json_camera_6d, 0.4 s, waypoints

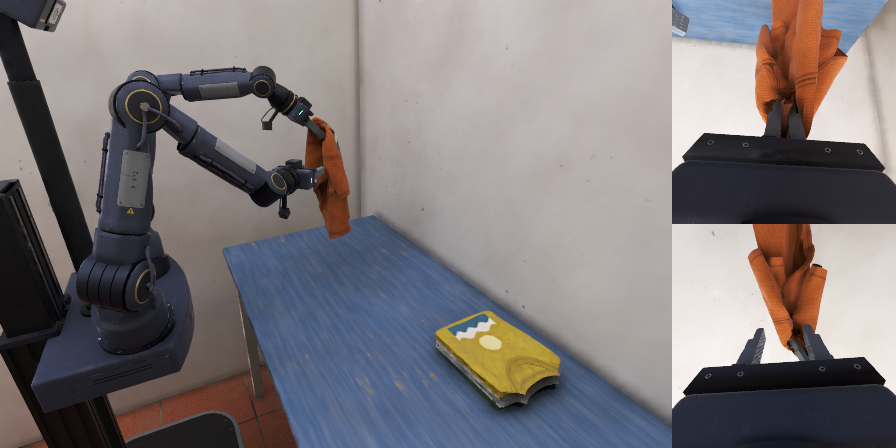R -71 -154 1114, 40 -32 86, -92 -14 38, 53. L -50 -275 1193, 67 50 55, -41 -37 84, 7. Base. Camera 731, -4 -91 -42
{"right": {"position": [-0.071, -0.154, 1.114], "rotation": [0.005, 0.937, 0.350, -0.917, -0.135, 0.375], "gripper": 0.053}, "left": {"position": [-0.050, -0.275, 1.193], "rotation": [-0.622, 0.782, 0.041, -0.406, -0.367, 0.837], "gripper": 0.007}, "base": [0.000, 0.000, 0.000]}

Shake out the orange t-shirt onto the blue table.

{"right": {"position": [-0.055, -0.174, 1.155], "rotation": [0.002, 0.930, 0.367, -0.844, -0.196, 0.500], "gripper": 0.053}, "left": {"position": [-0.050, -0.276, 1.193], "rotation": [-0.622, 0.782, 0.042, -0.406, -0.367, 0.837], "gripper": 0.007}, "base": [0.000, 0.000, 0.000]}
